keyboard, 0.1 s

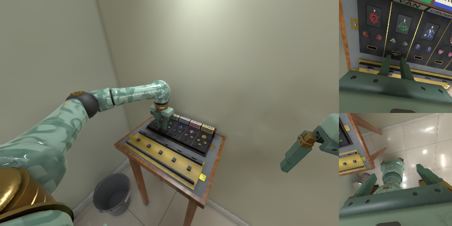R 294 220 103, 0 100 0, 84 0 -54, 110. L -39 400 472, 0 100 0, 84 0 -54, 26. Base. Head 32 34. Camera 434, 0 55 83, 100 0 0

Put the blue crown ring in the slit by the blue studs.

L> a8 s12
